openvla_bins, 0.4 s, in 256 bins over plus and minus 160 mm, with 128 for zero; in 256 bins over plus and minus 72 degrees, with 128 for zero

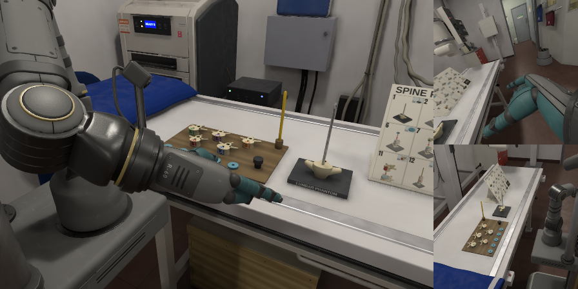R 30 40 357, 54 11 83, 73 43 -53, 61, tips 13 -11 103, 13 89 104, 5 37 63. Base. Camera 515, 1 -88 -47

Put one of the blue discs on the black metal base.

150 156 164 140 114 135 192 128 128 128 128 128 128 128 128 128 128 128 128
